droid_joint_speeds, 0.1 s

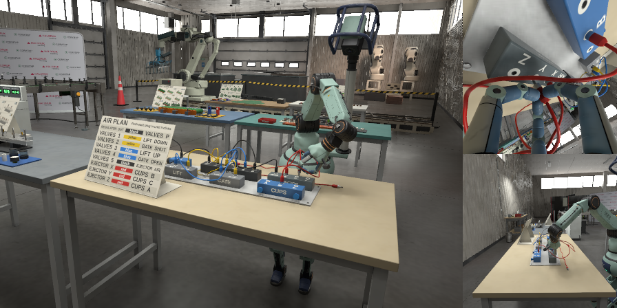R joints -27 36 81 -41 80 124, 500 94 87, 0 -66 -75, 17 -74 65, 9, tips 0 -9 130, 13 6 133, -13 4 133. Torso joints 218. Base. Camera 1881 385 510, -88 -40 -25, -42 91 3

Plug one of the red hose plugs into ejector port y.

[0.05, -0.15, 0.22, 0.00, -0.28, 0.00, 1.00, 0.000, 0.000, 0.000, 0.000, 0.000, 0.000, 0.000, 0.000, 0.000, 0.000, 0.000, 0.000, 0.00]
